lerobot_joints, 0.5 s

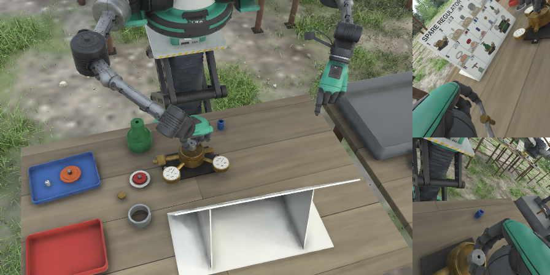R joints 97 32 -90 66 127 -92 -94, 526 -123 102, -1 0 -100, -61 80 0, 19, tips 16 27 124, 24 62 126, 6 61 125, -10 42 56, -22 42 51. L joints 71 77 -55 110 91 -63 -5, 504 288 142, -1 0 -100, -82 58 1, 43, tips 15 -8 125, 15 -85 125, 6 -45 63, -10 -43 56, -22 -42 51. Torso joints 231. Base. Camera 1217 -322 982, -61 21 -76, 29 96 4
{"right_j1.pos": 97.1, "right_j2.pos": 32.5, "right_j3.pos": -90.4, "right_j4.pos": 65.9, "right_j5.pos": 126.8, "right_j6.pos": -91.7, "right_j7.pos": -93.7, "right_grip.pos": 20, "right_thumb_x.pos": 16.5, "right_thumb_y.pos": 27.3, "right_thumb_z.pos": 124.4, "right_index_x.pos": 24.2, "right_index_y.pos": 62.0, "right_index_z.pos": 126.0, "right_middle_x.pos": 6.4, "right_middle_y.pos": 61.4, "right_middle_z.pos": 124.8, "right_ring_x.pos": -10.5, "right_ring_y.pos": 42.5, "right_ring_z.pos": 56.0, "right_little_x.pos": -22.0, "right_little_y.pos": 41.8, "right_little_z.pos": 51.2, "left_j1.pos": 71.2, "left_j2.pos": 77.4, "left_j3.pos": -55.4, "left_j4.pos": 110.1, "left_j5.pos": 90.7, "left_j6.pos": -63.3, "left_j7.pos": -4.7, "left_grip.pos": 44, "left_thumb_x.pos": 15.3, "left_thumb_y.pos": -7.6, "left_thumb_z.pos": 124.7, "left_index_x.pos": 14.9, "left_index_y.pos": -85.5, "left_index_z.pos": 125.3, "left_middle_x.pos": 6.1, "left_middle_y.pos": -44.8, "left_middle_z.pos": 62.9, "left_ring_x.pos": -10.4, "left_ring_y.pos": -43.4, "left_ring_z.pos": 55.7, "left_little_x.pos": -21.9, "left_little_y.pos": -41.6, "left_little_z.pos": 51.1, "t1.pos": 230.8, "forward.pos": 0.0, "left.pos": 0.0, "turn_left.pos": 0.0}

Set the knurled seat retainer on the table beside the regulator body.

{"right_j1.pos": 100.4, "right_j2.pos": 37.3, "right_j3.pos": -88.8, "right_j4.pos": 75.4, "right_j5.pos": 126.5, "right_j6.pos": -81.6, "right_j7.pos": -73.4, "right_grip.pos": 4, "right_thumb_x.pos": 17.5, "right_thumb_y.pos": 45.3, "right_thumb_z.pos": 119.4, "right_index_x.pos": 22.6, "right_index_y.pos": 50.4, "right_index_z.pos": 122.1, "right_middle_x.pos": 5.9, "right_middle_y.pos": 54.3, "right_middle_z.pos": 122.0, "right_ring_x.pos": -10.7, "right_ring_y.pos": 42.7, "right_ring_z.pos": 55.7, "right_little_x.pos": -21.4, "right_little_y.pos": 41.0, "right_little_z.pos": 51.5, "left_j1.pos": 71.3, "left_j2.pos": 77.4, "left_j3.pos": -55.3, "left_j4.pos": 110.2, "left_j5.pos": 90.7, "left_j6.pos": -63.4, "left_j7.pos": -4.7, "left_grip.pos": 29, "left_thumb_x.pos": 16.0, "left_thumb_y.pos": -20.6, "left_thumb_z.pos": 124.4, "left_index_x.pos": 16.4, "left_index_y.pos": -73.0, "left_index_z.pos": 125.4, "left_middle_x.pos": 6.1, "left_middle_y.pos": -44.9, "left_middle_z.pos": 62.8, "left_ring_x.pos": -10.6, "left_ring_y.pos": -43.7, "left_ring_z.pos": 55.4, "left_little_x.pos": -21.2, "left_little_y.pos": -40.9, "left_little_z.pos": 51.3, "t1.pos": 230.0, "forward.pos": 0.1, "left.pos": 0.0, "turn_left.pos": 0.0}
